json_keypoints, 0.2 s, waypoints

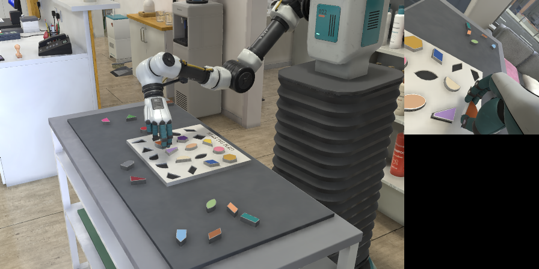R 580 -179 873, 0 0 -100, 36 93 0, 24, tips 16 27 124, 24 63 125, 7 67 125, -10 43 56, -22 42 51. Base. Camera 1208 828 1426, -56 -72 -41, -79 61 0
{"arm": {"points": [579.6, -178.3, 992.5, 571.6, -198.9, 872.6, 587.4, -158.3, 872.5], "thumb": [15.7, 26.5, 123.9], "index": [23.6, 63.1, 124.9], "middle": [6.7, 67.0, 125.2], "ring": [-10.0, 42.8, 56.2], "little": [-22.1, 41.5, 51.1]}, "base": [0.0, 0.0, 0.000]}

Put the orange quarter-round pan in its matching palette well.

{"arm": {"points": [579.3, -177.7, 992.7, 574.0, -191.5, 872.7, 584.4, -164.8, 872.6], "thumb": [15.4, 35.0, 122.0], "index": [22.8, 61.6, 124.0], "middle": [6.5, 59.3, 122.4], "ring": [-10.1, 43.0, 56.0], "little": [-21.8, 41.5, 51.1]}, "base": [18.6, 30.1, 0.021]}
